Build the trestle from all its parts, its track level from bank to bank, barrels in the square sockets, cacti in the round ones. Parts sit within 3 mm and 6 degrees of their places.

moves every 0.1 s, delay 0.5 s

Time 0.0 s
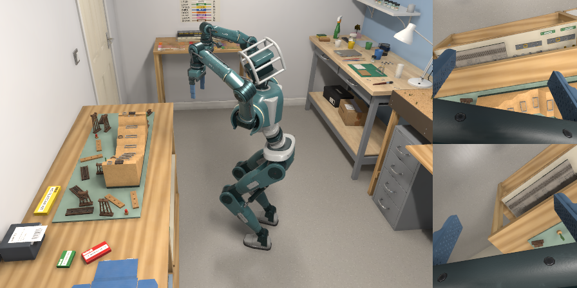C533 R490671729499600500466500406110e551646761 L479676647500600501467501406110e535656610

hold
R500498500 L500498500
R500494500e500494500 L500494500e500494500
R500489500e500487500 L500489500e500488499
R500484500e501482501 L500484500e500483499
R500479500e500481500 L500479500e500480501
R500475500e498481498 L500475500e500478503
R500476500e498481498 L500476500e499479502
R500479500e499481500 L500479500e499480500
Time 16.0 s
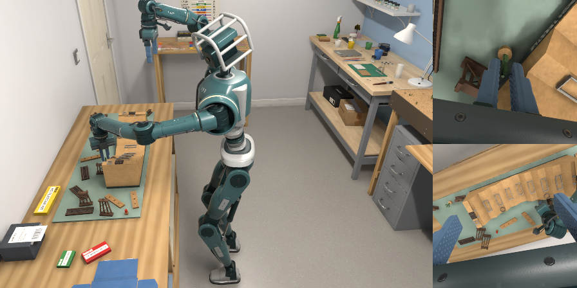C533 R432624630500600500495500400110e481599679 L367745601500600498590501545014e429680560

hold
hold
hold
hold
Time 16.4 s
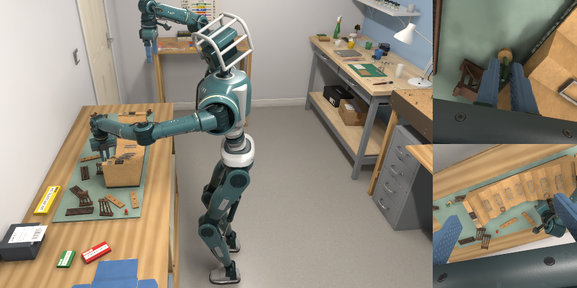C533 R432624630499600500495500400110e481599679 L367746601500600498590501545014e429681560

R498503504500502500460 L500496500
R496507509500506500460e498499512 L500491500
R490517521500514500460e493499527 L500480500
R483529534500522500460e488502542 L500468500
R478539546500530500460e483508553 L500460500
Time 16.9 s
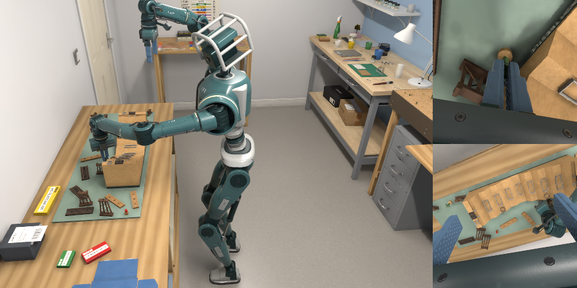C533 R432624630500600500495500400110e481599679 L367746601501600498590500545005e429681560

R476545552500534500460e478516558 L500459500500500500500
R474547554500535500461e481519554 L501467500
R474547554500536500500e485522548 L503478498500503500500
R474547554501536500500e487525544 L512489493500511500500
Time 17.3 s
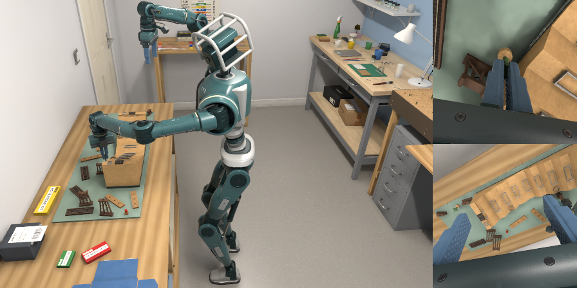C533 R429629637500600500479500402082e480599685 L367739601501600498590500545005e429679560

R474547554501536500500e488528541 L521496488501519500500
R474548554500537500500e489531539 L525500485501522501500
R475548553500536500500e489534536 L524501486501521500500
R478548548501532500500e491533530 L516501491500514499500
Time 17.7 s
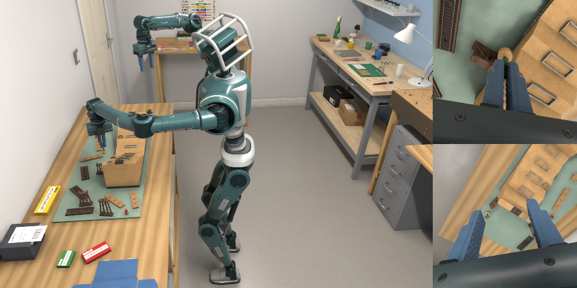C533 R418649660500600500433500426046e472605709 L367724601500600498590500544005e429671558

R482547540501526500500e492533525 L506501497500506499500
R488546526501517500500
R493547514500509501500e493525513
R497547505500504501500e493526512 L500500499
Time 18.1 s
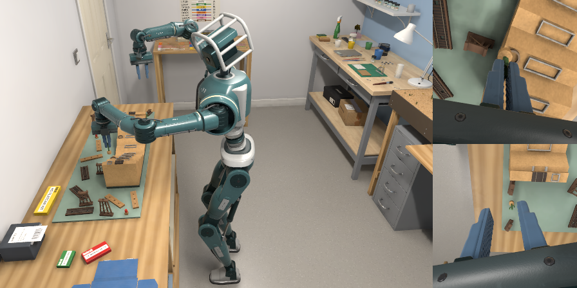C533 R406671684500600499404500473030e466617728 L376722595499600500598501518005e432670547

R500547501
R501547500
R500546500
R500547500
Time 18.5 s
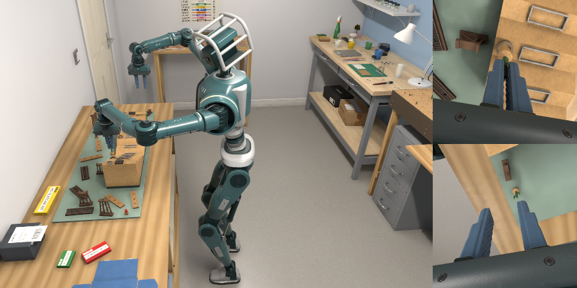C533 R399692700501600500400501507030e462631739 L379722594500600500600500509005e434670542

R501546500e492525503
R501540500
R500533500
R500521500
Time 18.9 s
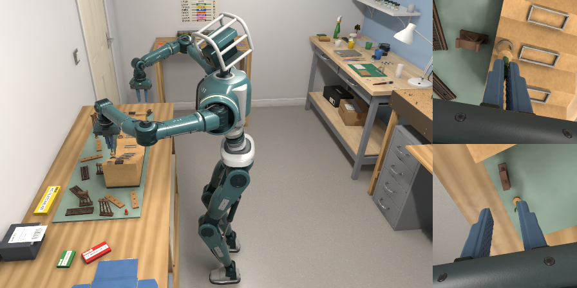C533 R399713700500600500400500509030e459642743 L379722594500600500600500509005e434670542

R500511500
R500504500
hold
hold
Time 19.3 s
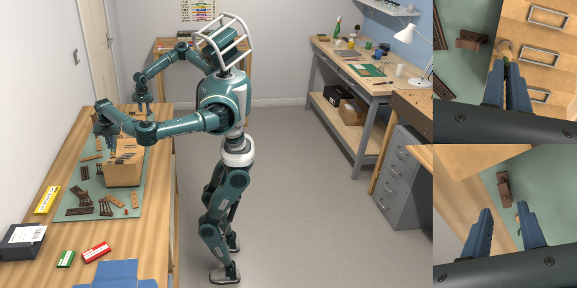C533 R399732700500600500400500509030e455652743 L379722594500600500600500509005e434670542

R500502501501499500500 L500502500
R501506502 L500505500
R501513502501499500500 L500508500
R501518501e497512500 L500510500
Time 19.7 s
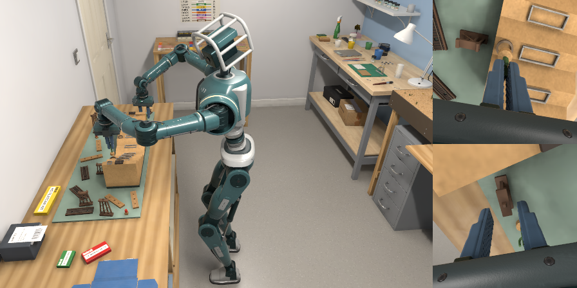C533 R399737700500600500400500509030e454654743 L379722594500600500600500509005e434670542

R501519501501500501500e497517501 L500509500
R500515501 L500506500
R500508500 L500504500500500501500
R500502499500500500479 L500504500
L500504500
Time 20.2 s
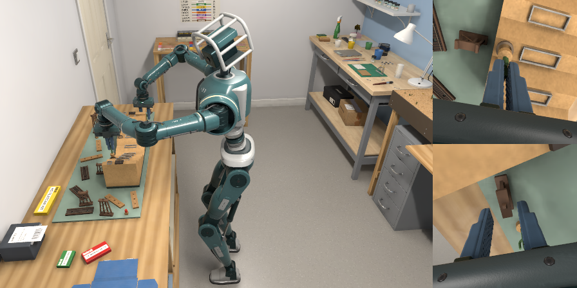C533 R399740701500600501400500508030e454656743 L379724594500600500600500509005e434671542

L500503500
hold
hold
R500500500
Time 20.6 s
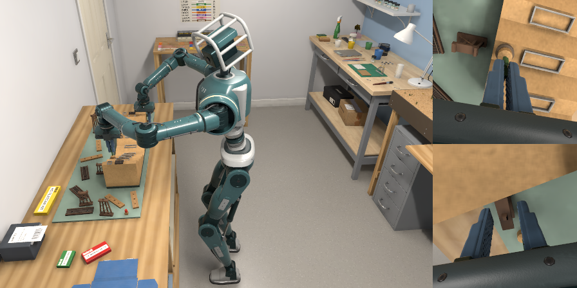C533 R399746701499600502400499508030e453660743 L379727594499600500600501509005e435672542

R500500500500500500495
hold
hold
R500497500 L500501500500500500510
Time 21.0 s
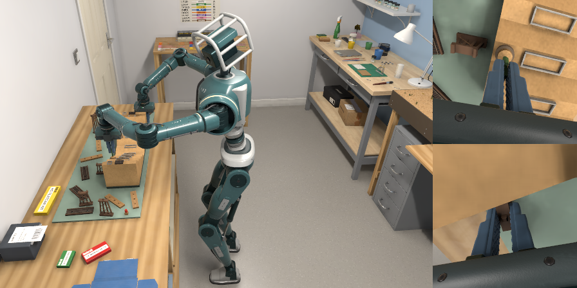C533 R399746701499600502400499508013e453660743 L379728594499600500600501509005e435673542

R500492500 L500501500500500500509
R500481500
R499469500
R499460500 L500495500
R500455500 L500490500
R500453500 L500480500500499500500
R499453498500502499500e506479498 L499473499500497500516
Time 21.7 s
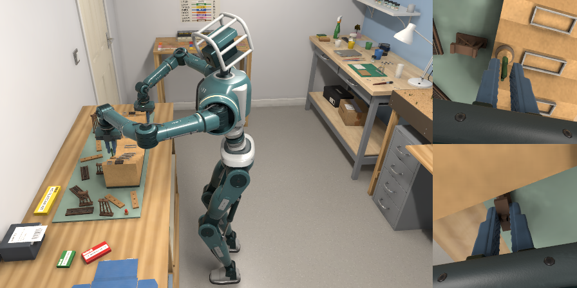C533 R399744701499600502400499508013e453660743 L379728594499600500600501509014e435673542

R497457493500509499500 L496478499500489499500
R495463485500517500500 L493487498500478499500
R491474473500529500500 L488494496501465499500
R488486463500540500500 L485498494501454500500
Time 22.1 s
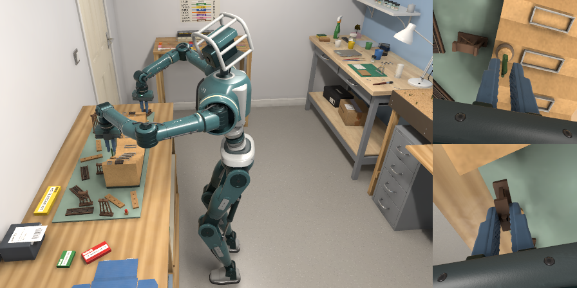C533 R399725701499600502400499508013e456653745 L379725594499600500600501509014e435672542

R486496457500546501500e479488465 L483503494501450500500
R485502455500550501500e479490461 L482509494501447499500
R485511456500549501500 L483521494500447499500
R487520460500545501500 L484531494500452499500
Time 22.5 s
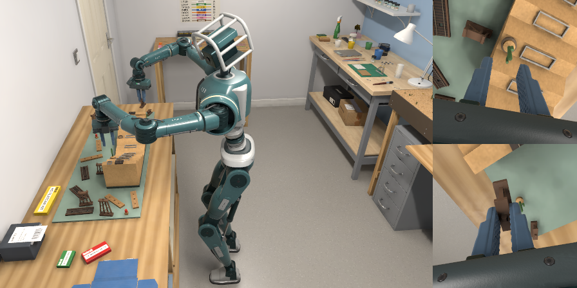C533 R398707696500600501404499528013e457645742 L377717593500600500594500534030e434668544

R490527469499535501500 L487536496501462500500
R493529479499524501500 L491535497500473500500
R497521490500513501500 L496525498500485500500
R499512497 L499513500500495501500
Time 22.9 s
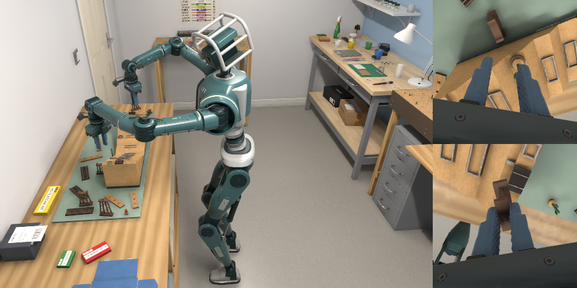C533 R391706677501600501446499584013e448640727 L369719590500600500543500590030e432668548

R500505500 L500505500
L500501500500500500500
R500500500
hold
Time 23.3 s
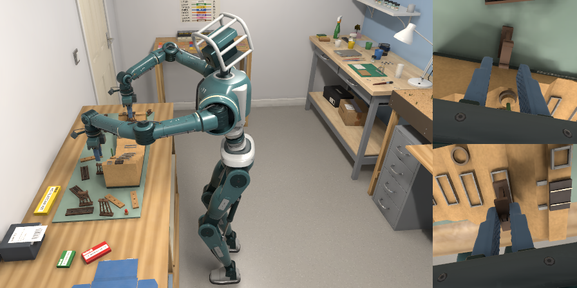C533 R387717665501600500490500600013e441644714 L364734588500600500492500600030e430675552

L500500500
R500502500 L500503500499500500500
R500504500500501500500 L500508500499500499500
R499506500 L500513501499500499500
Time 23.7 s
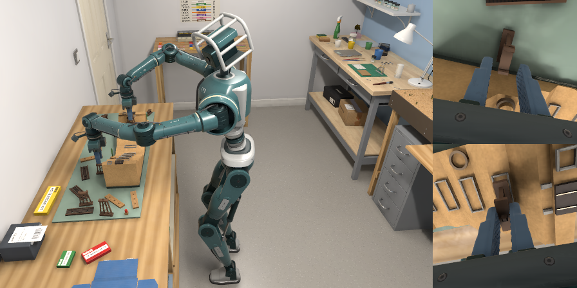C533 R387719665500600500492500600013e440645714 L364737588500600500489500599030e431677553

R500507500 L500515501499500499500
R500507500 L500513501
R500505500 L500509500
R500504500 L500505500
R500504500 L500502500500500500479
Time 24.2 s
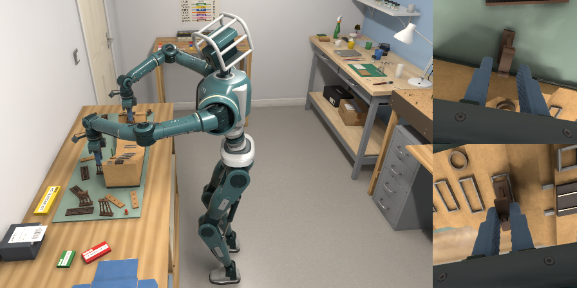C533 R387721665500600500493500600013e440645713 L364739589501600499490501599030e430678554

R500505500 L500500500
R500505500
hold
hold
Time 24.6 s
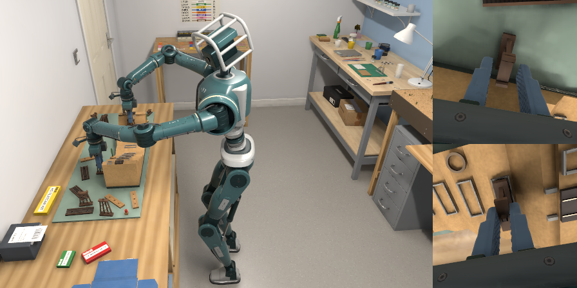C533 R387723664500600500493500600013e439647713 L364744589501600498490502599030e430680555

hold
L500500500500500500495
hold
hold
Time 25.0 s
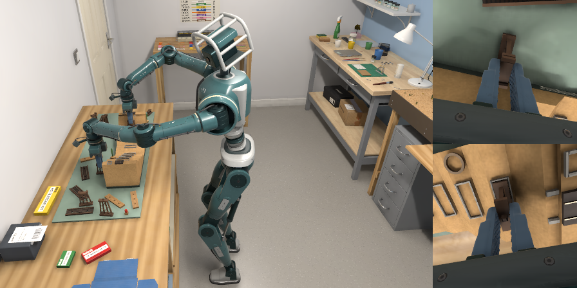C533 R387725665500600500492500600013e439648713 L364744589501600498490502599014e430680555

R500502500500500500510 L500497500
R500502500500500500509 L500493500
L500483500
R500499500 L500472500
R500495500 L500462500
R500490500 L500456500
R500480501 L501454501
R501472503500499500500 L502456501
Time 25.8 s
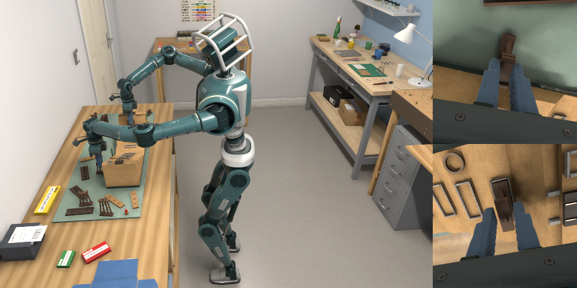C533 R387725665501600500492500600022e439648713 L364743589501600498490502599013e430680555

R502474513500497500500e509485510 L507458502
R504483525500495500500 L515464503500501500500
R507492541500493500500 L528475506e509486479
R509499553500490500500 L540487509500501499500
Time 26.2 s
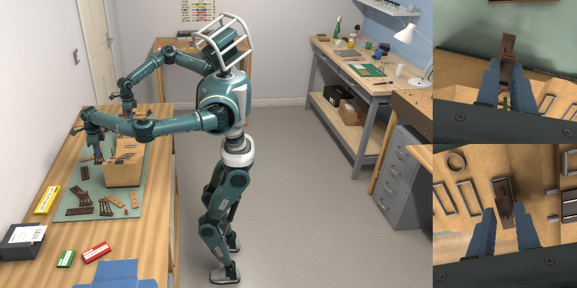C533 R387723665500600500493500600022e439647713 L364727589501600498489502599013e430672554

R511506560500488499500 L547497510500502499500
R511513562500488499500 L547505511
R510525561500488500500 L537518508500501499500
R510536557500489500500 L524528505
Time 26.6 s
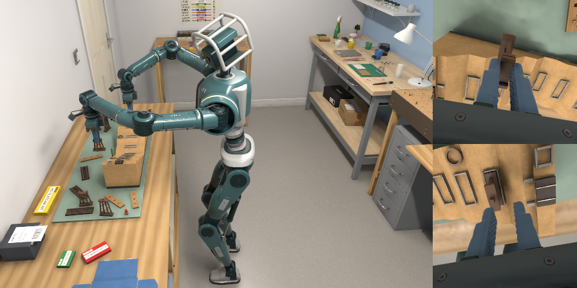C533 R388713670500600500488500599022e443641718 L368708589501600498490502599013e431664551

R508539545500492499500e514526525 L511533503
R505535530500494500500e509522516 L503531501
R503524516e504511507 L500521500
R502513506 L500511499
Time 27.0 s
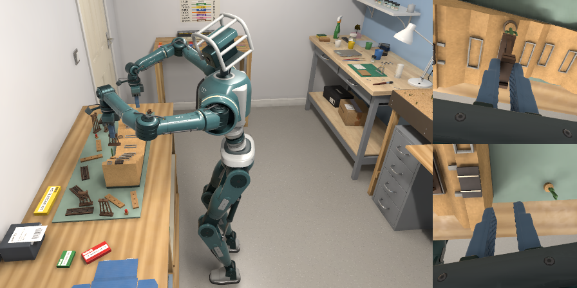C533 R393715696500600500472500596022e453644737 L386706594500600498492502600013e436663539

R500504501500500500500 L500504500
hold
hold
L500500500
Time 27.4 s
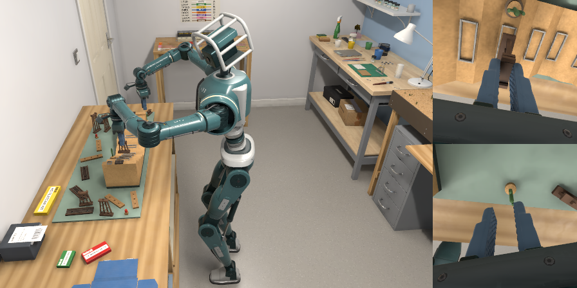C533 R396731716500600500459500591022e460654748 L393719595501600498493502600013e438668536

R500500499
R500505499 L500502500
R500510499 L500504500
R500515500 L499505500
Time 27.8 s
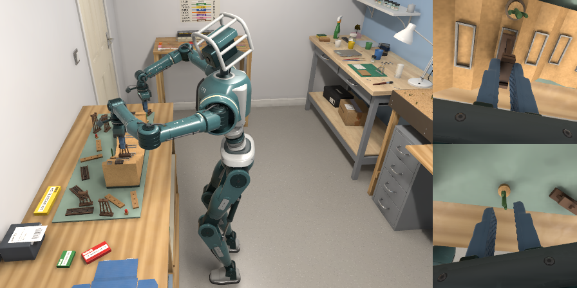C533 R396734717500600500458500591022e460655749 L393722595501600498493502600013e438670536

R500518500e499511501 L499504500
R501517500e500512502 L500504500
R501512500e500511502 L500504500
R500506500 L500504500
R500502500500500501478 L500504500
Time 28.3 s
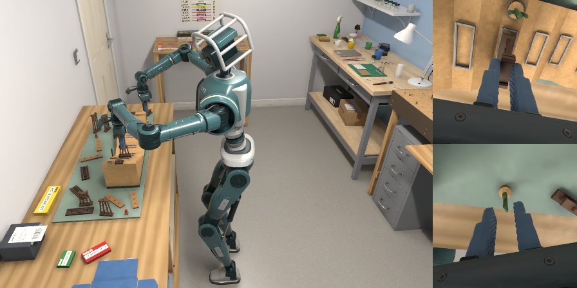C533 R396737717500600500458500591022e459656749 L393723595501600498493502600013e438670536

L500504500
R500500500500500500500 L500504500
hold
hold
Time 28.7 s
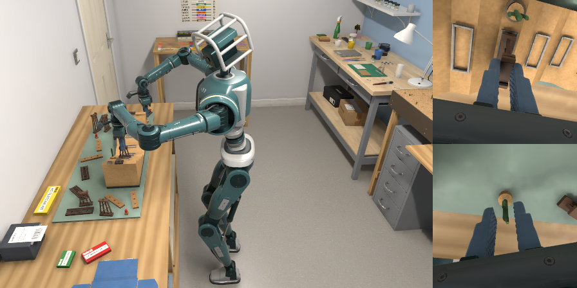C533 R396743717500600500458500591022e459661749 L393725595501600498493502600013e438671536

R500497499 L500502500500500500510
R500493500 L500502500500500500509
R500483500
R499472499 L500499500
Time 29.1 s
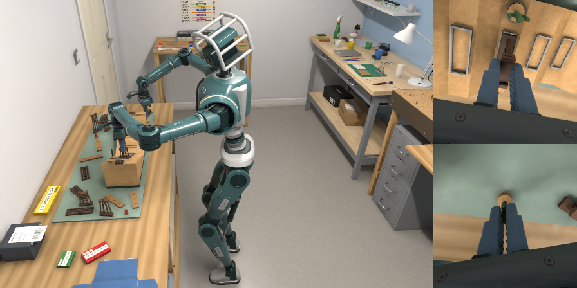C533 R397744717499600500458500591006e459662749 L393726595501600498493502600013e438672536

R499462497500499500500 L501494500
R498456494500497500500 L500489500
R494454482500491499500 L500482499
R489455469500484499500e486480481 L499477497500500500508
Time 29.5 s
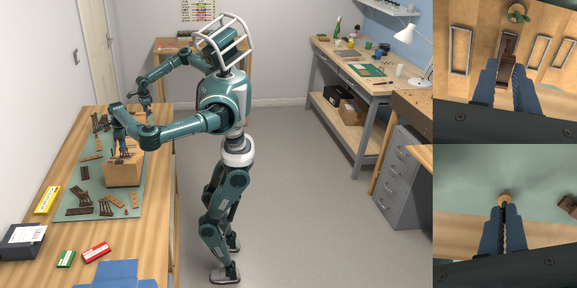C533 R397742717500600500458500591005e459661749 L393727595501600498493502600023e438672536

R484457457500478500500e480480473 L494482487500500502500
R482460448500474500500e475482465 L488491475500499504500
R482471444500472500500 L480497461500497506500
R481481443500471500500 L474500450500497507500
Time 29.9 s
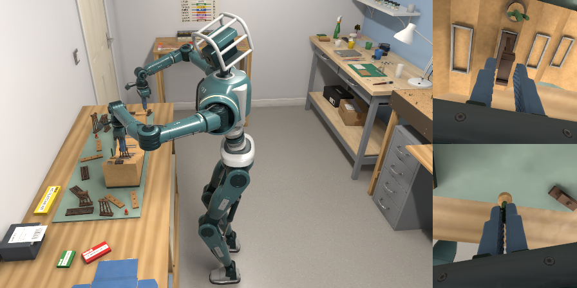C533 R396726716499600500456500590005e461655750 L393724595501600498493502600022e438671536

R481492444500471500500 L472501443499497508500
R481501444500471500500 L471500442499496509500
R481510445499472501500 L471500442499496509500
R482520446499472501500 L471502441499496509500
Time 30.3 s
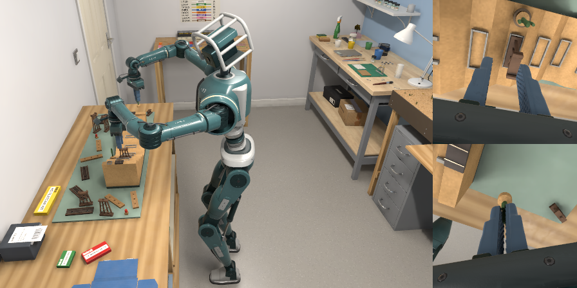C533 R390707698500600500430500572005e453647739 L390717589498600498492502600030e440668533

R484531453500476501500 L472510443499496509500
R487538463500481501500 L473520446499496509500
R492538477500488501500 L478529457499497507500
R496533490500494500500 L485532471498498505500
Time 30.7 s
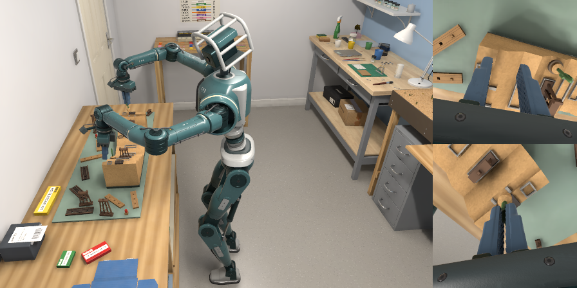C533 R382703673500600500406500534005e441647718 L378717566487599497487501599030e447669524

R498522498 L492524486
R499511500 L497514496
R500504501
hold
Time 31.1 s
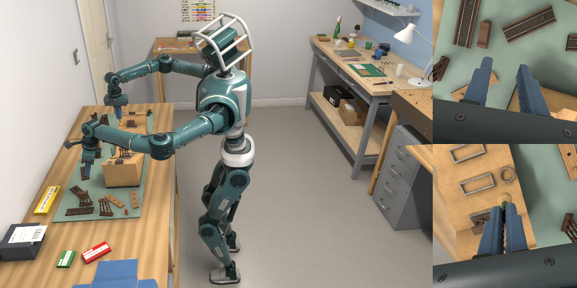C533 R375715652500600500400500498005e434656698 L365722540474596496481499598030e452671520

hold
R500500500
L500501500
R500502500 L501503501
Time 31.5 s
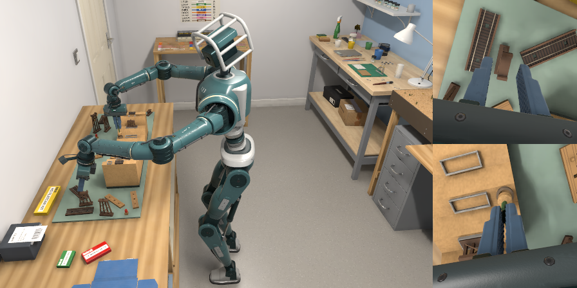C533 R373725649500600500400500492005e433662694 L361732532470595494479500598030e451675520

R500504501 L502506502
R500504501 L502512502500500499500
R500503501 L501517502
R499503500 L500517502
R500504500 L500514500
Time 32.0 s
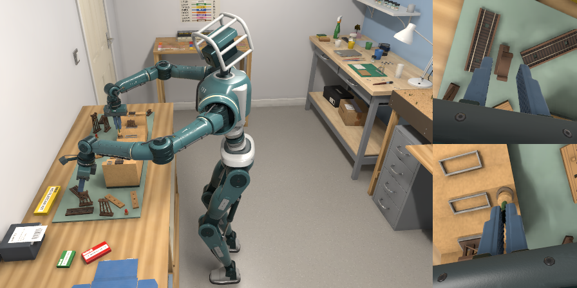C533 R374725649500600500400500492005e433662695 L361732532470595494479500598030e451676520

R500504500 L500507500
R500504500 L501502500500501500479
R500504500
R500504500 L500500500
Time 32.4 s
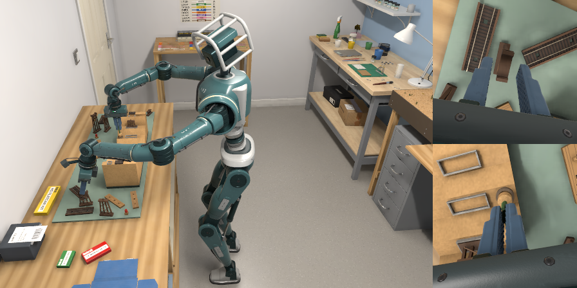C533 R374727649500600500400500492005e433663695 L362737533471595494479500598030e451677520

hold
hold
R500501500500500500510 L500497500
R500501500500500500509 L500492500500500500495
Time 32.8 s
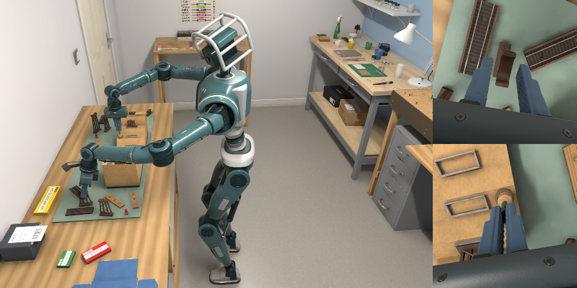C533 R373728649500600500400500493005e433664695 L362741533471595494480500598025e451679521

L500480500e500489498
R500499500 L500469500
R500495500e501494500 L500459500
R500490500 L501453503
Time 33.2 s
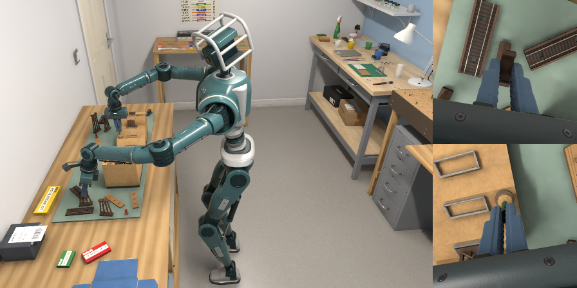C533 R373729649500600500400500492005e433665695 L362741533471595494480500598014e451679521

R500480500 L503453511
R501471503500500500516 L506455522
R503470513500502500500 L509461539500501500500
R506477526500503500500 L511472552500502500500
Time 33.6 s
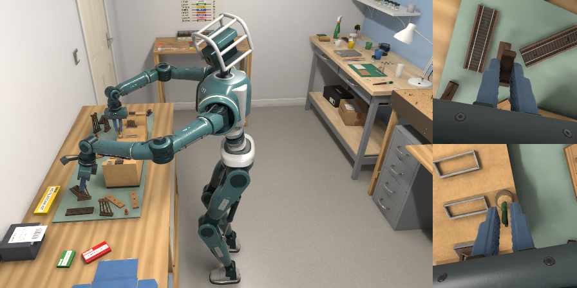C533 R373729649500600500400500493014e433665695 L362731533471595494480500598014e452675520

R509488542499505500500 L512484558500502499500
R512496554499507500500 L513494560500502499500
R513500561500508500500 L514498562500502500500
R514500561501508499500 L514500561500502500500
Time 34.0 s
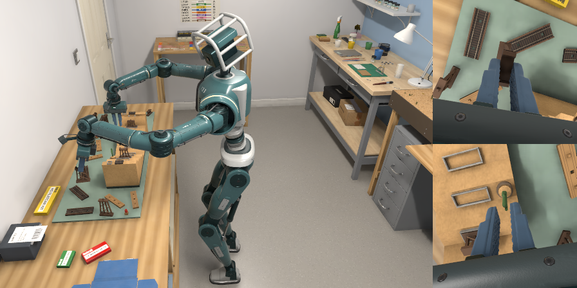C533 R374719651500600500400500493019e433660695 L364710540470595494480500598014e451667520

R515500561500508499500e524495545 L513500560501502500500e482494523
R515500563500508500500 L513500561501502500500
R515501563500508500500 L514500562500503499500
R514503562500508499500 L514500561
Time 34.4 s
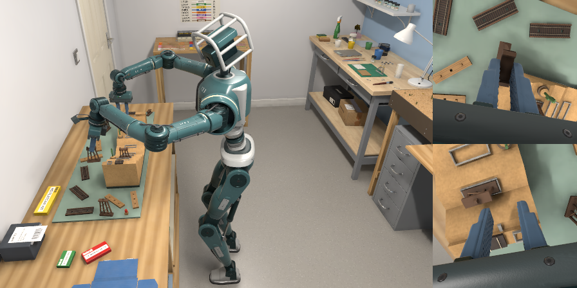C533 R378715671499600499400499502030e437654714 L370704566470595494483501599014e447664525

R514511563501508499500 L513500561501502500500
R514521562501508499500 L513501561501502500500
R515534561500508500500e523513524 L514504561500502500500
R514542557500507500500e521517520 L513508560500502500500
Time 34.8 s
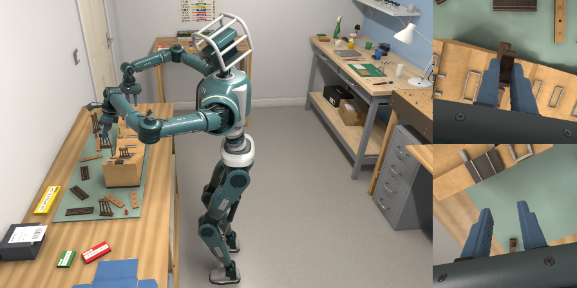C533 R385715698499600499401499514030e448653735 L376704593470595495486501599014e439662535

R511543545501505500500e513519513 L513519559501502500500
R507537531501504500500e507516507 L512530556501502500500
R504524516e503509503 L509536543500502500500
R501512506500501500500e500503500 L506533529
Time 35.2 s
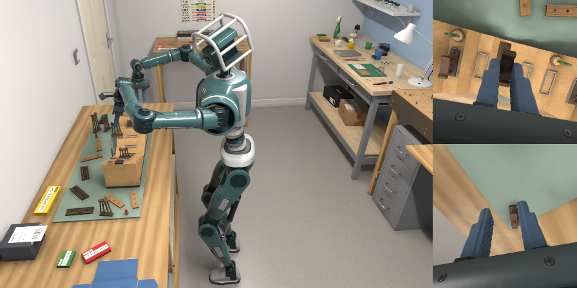C533 R391722726500600500404500526030e460657749 L382704620470595496489501599014e431661552

R500504501 L503522514
L501512504
L500505500
R500500499
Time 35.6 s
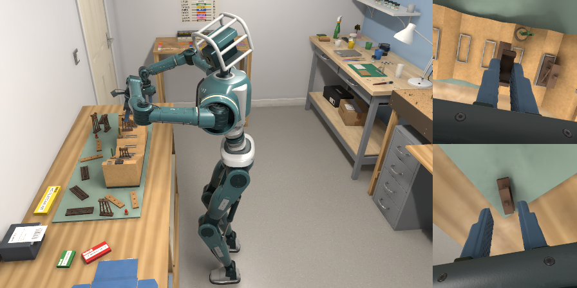C533 R396739743500600500406500534030e467664756 L388714645470595497492501600014e427664573

hold
R500500500
R500501500
R500504500 L499502499
